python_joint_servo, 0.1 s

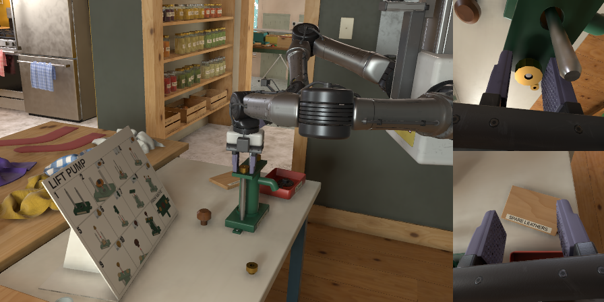R joints 112 40 -126 134 38 -86 -59, 494 -213 213, 75 -25 -62, -32 -95 0, 57. L joints 97 29 -103 98 94 -80 149, 533 109 176, 0 0 -100, -99 14 0, 35. Torso joints 306. Base. Camera 534 1226 617, 4 -94 -33, -100 -5 3
right.servo_j([1.946, 0.707, -2.200, 2.334, 0.670, -1.506, -1.024])
right.gripper.move(0.057)
left.servo_j([1.688, 0.512, -1.802, 1.704, 1.648, -1.390, 2.600])
left.gripper.move(0.035)
torso.move(0.306)
base.move(0.000, 0.000, 0.000)

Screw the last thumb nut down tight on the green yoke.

left.servo_j([1.685, 0.517, -1.798, 1.708, 1.647, -1.385, 2.722])
left.gripper.move(0.000)
